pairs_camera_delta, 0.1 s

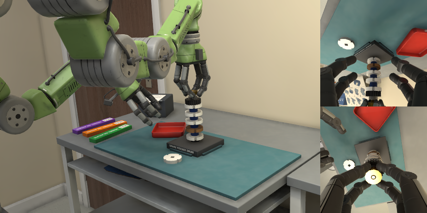R 99 -45 1202, 7 96 26, 86 -19 47, 9, tips 19 -12 147, 18 13 147, -18 11 147, -18 -12 147. L -20 24 1222, 67 72 19, 2 -27 96, 65, tips 18 41 146, 18 -41 146, -18 -41 146, -18 41 146. Base. Camera 1353, -7 -96 -27

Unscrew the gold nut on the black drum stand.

R: position x=+0 y=+0 z=+0 rotation rx=-0.1 ry=-1.0 rz=-0.3 grip=-9 thumb thumb_x=+0 thumb_y=+10 thumb_z=-4 index index_x=+0 index_y=-12 index_z=-5 middle middle_x=+0 middle_y=-9 middle_z=-4 ring ring_x=+0 ring_y=+12 ring_z=-6 | L: position x=+0 y=+0 z=+0 rotation rx=+0.1 ry=+0.0 rz=+0.0 grip=+1 thumb thumb_x=+0 thumb_y=+0 thumb_z=+0 index index_x=+0 index_y=+0 index_z=+0 middle middle_x=+0 middle_y=+0 middle_z=+0 ring ring_x=+0 ring_y=+0 ring_z=+0 | base forward=+0 left=+0 turn_left=+0.0
